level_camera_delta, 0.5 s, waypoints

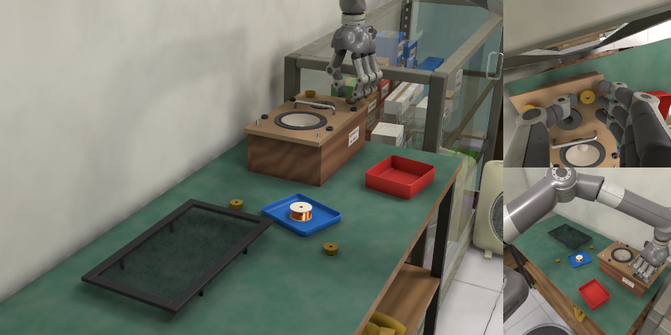R 260 526 1661, 2 100 -2, 69 -3 -72, 35, tips 0 -30 176, 30 27 178, 0 28 178, -30 27 178. Base. Camera 683, 0 41 91, 100 1 0

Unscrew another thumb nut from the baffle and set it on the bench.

R501510500500498500499t500500500i500500500m500500500r500499500 B500500500
